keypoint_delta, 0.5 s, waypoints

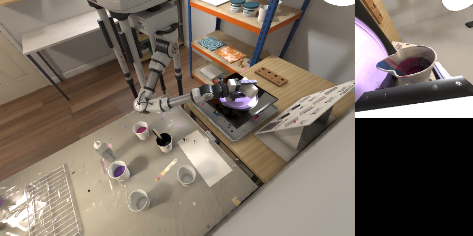R 317 584 606, 100 4 7, 4 -100 -4, 75. Base. Camera 774, -7 79 61, 100 9 0

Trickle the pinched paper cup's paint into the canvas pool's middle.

R498500504503488493495496507 B500500500
